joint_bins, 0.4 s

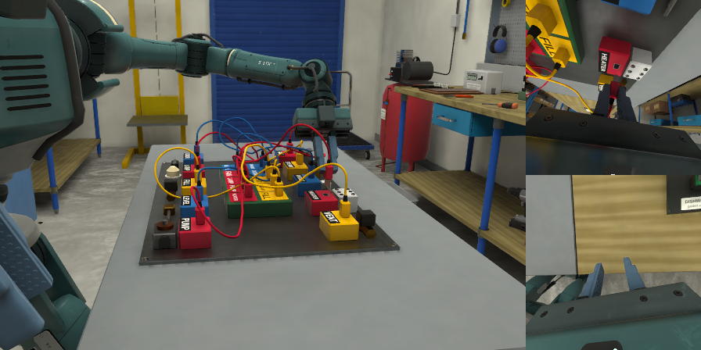R joints 145 110 -117 129 -86 95 0, 330 -401 203, 38 18 -91, 42 -91 0, 36. L joints 81 67 -88 87 -58 64 114, 504 299 96, 15 -61 -78, 97 25 -1, 14. Torso joints 401. Base. Camera 486 -611 336, -12 95 -27, 99 12 0

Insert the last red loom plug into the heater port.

128 128 128 128 128 128 128 83 121 130 129 126 137 122 118 0 128 128 128 128
